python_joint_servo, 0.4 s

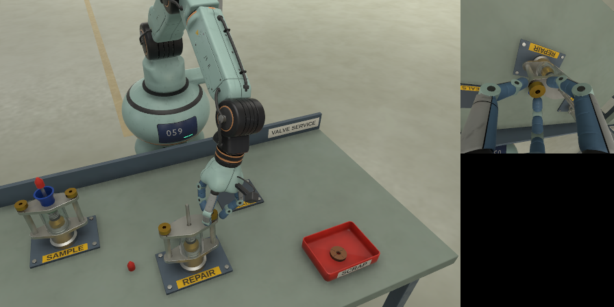R joints -1 44 77 -19 55 114, 601 -62 965, 1 -27 -96, -21 -94 26, 36, tips 0 -26 146, 24 13 147, -21 13 145. Torso joints 315. Base. Camera 1126 -243 1566, -73 31 -61, 40 92 0
arm.servo_j([-0.010, 0.774, 1.346, -0.337, 0.964, 1.990])
arm.gripper.move(0.036)
arm.move_thumb(0.000, -0.026, 0.146)
arm.move_index(0.024, 0.013, 0.147)
arm.move_middle(-0.021, 0.013, 0.145)
torso.move(0.315)
base.move(0.000, 0.000, 0.000)

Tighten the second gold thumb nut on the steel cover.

arm.servo_j([-0.009, 0.774, 1.345, -0.335, 0.961, 1.042])
arm.gripper.move(0.040)
arm.move_thumb(0.000, -0.028, 0.146)
arm.move_index(0.025, 0.013, 0.147)
arm.move_middle(-0.024, 0.014, 0.146)
